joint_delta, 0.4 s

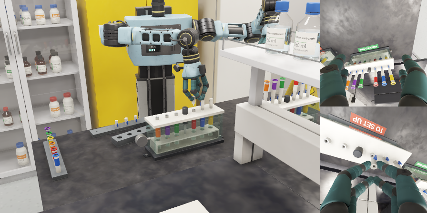R joints 99 4 -95 64 98 -80 -66, 549 54 203, 12 13 -98, -59 81 4, 6, tips 19 -11 130, 19 12 131, -19 5 128, -19 -5 128. L joints 128 107 -95 121 93 -108 -75, 340 462 292, 26 0 -97, 0 100 0, 112, tips 19 66 131, 19 -66 131, -19 -66 131, -19 66 131. Torso joints 687. Base. Camera 1608 -273 615, -91 16 -38, 18 98 -3

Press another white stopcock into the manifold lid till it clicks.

R497495500492497504492494t500516492i502473485m500482489r500519489 L500500500499500500499500 B500500500
